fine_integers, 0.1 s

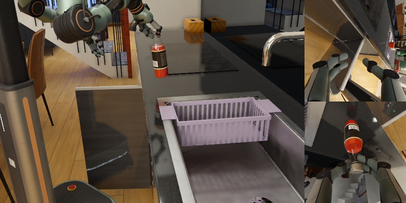R 422 -277 832, 65 0 -76, 0 100 0, 17, tips 0 -16 145, 12 13 146, -12 22 146. L 519 207 673, 7 -73 -68, -24 -67 70, 35, tips 0 26 145, 12 -25 147, -12 -26 147. Camera -606 -1155 1086, 69 61 -39, 65 -76 -4
42213,-27737,83235,-19,24296,47,1661,0,-1636,14455,1152,1252,14625,-1151,2218,14627,51928,20726,67308,23130,-2521,2039,3459,0,2617,14533,1151,-2550,14695,-1152,-2554,14679

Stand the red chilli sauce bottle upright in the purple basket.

43127,-31518,83941,1989,24151,-705,193,0,272,13599,1152,263,14270,-1152,28,13727,51941,20742,67319,23129,-2519,2046,3466,0,2628,14530,1151,-2518,14687,-1152,-2510,14607
